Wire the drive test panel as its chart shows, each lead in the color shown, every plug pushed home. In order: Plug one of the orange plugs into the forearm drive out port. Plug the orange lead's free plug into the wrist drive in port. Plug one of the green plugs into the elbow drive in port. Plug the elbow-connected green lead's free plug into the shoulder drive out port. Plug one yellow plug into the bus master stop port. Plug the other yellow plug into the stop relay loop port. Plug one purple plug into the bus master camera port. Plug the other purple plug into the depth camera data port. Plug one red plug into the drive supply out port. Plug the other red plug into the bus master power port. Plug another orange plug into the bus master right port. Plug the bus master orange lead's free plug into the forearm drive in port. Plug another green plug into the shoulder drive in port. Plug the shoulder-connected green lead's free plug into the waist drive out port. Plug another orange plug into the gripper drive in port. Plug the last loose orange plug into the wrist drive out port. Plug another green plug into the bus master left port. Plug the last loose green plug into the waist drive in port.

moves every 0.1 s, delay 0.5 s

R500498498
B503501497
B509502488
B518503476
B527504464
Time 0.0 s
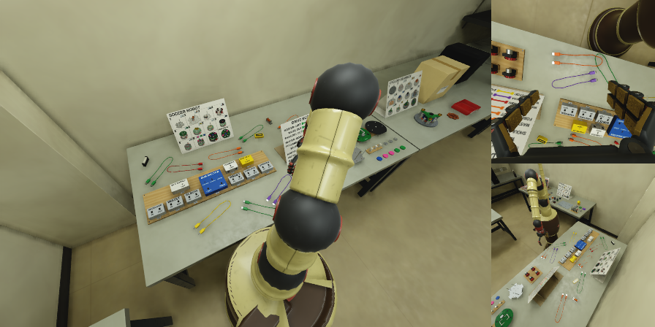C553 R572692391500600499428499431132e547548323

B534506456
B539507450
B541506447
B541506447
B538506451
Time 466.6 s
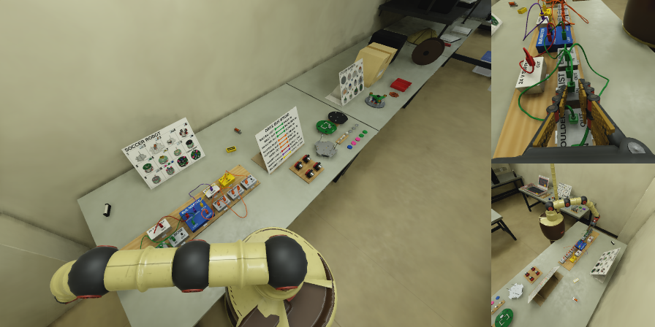C553 R390747297562560550562500422023e419627267

hold
R502498500500500500477
hold
hold
hold
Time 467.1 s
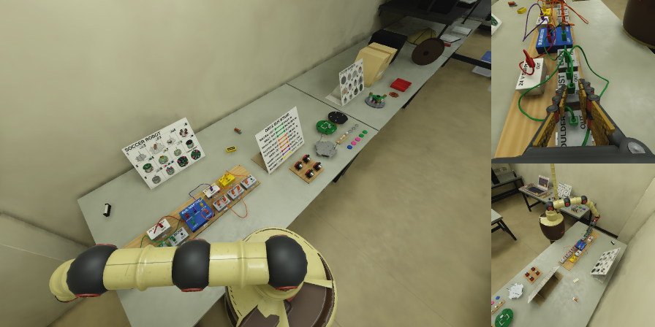C553 R391746297563560549562499422023e419626267

hold
hold
hold
hold
hold
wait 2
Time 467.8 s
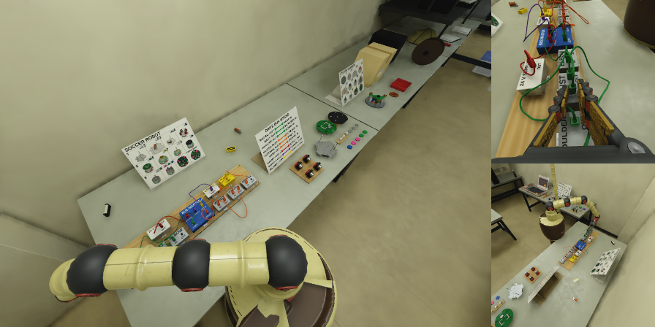C553 R391746297562560550563500422016e419626267

hold
hold
R503499497498500500500
R504500496
R504501496
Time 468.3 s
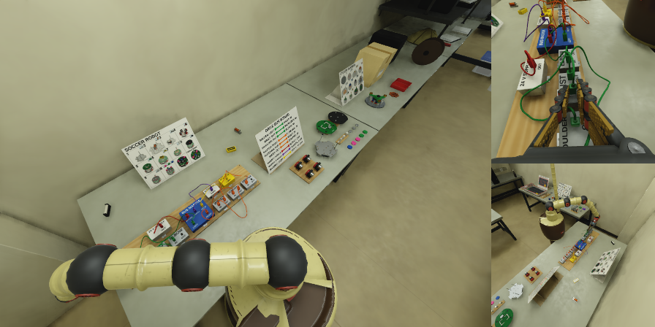C553 R391746297562560550563500422015e419625267

R504503496
R504505497
R504506497
R504508497
hold
R505508497
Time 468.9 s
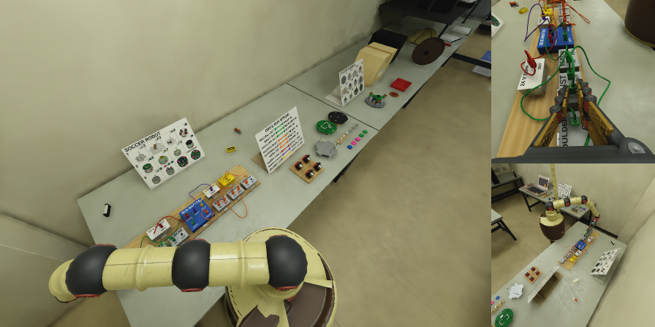C553 R391746297561561550563500422015e419626266

hold
hold
R505505498
R505502498
R505501499
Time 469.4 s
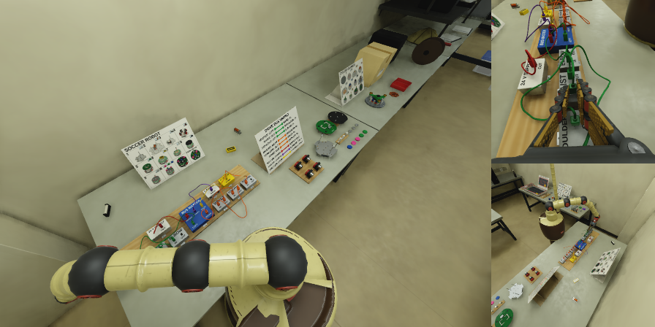C553 R389747297562560551563501422015e418628267

R504499500
hold
hold
hold
R503499500
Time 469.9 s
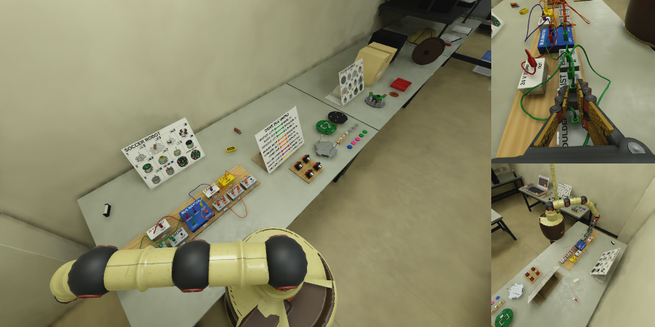C553 R390747297562561550563500422015e419627267

R502499501
hold
hold
hold
hold
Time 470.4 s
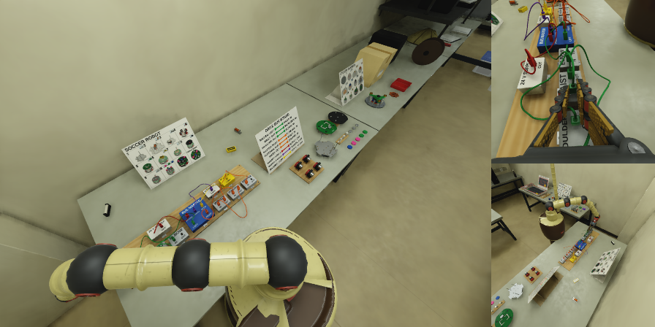C553 R390747298562561550563500422015e419626267

R502501501
R502502501
R502504501
R502505501
R502507501
R502508501
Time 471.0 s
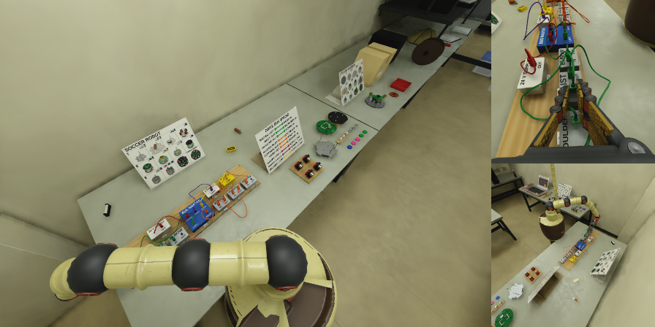C553 R390747298562561549563499422015e419626268

hold
R503509501
R503509501
R503509501
hold
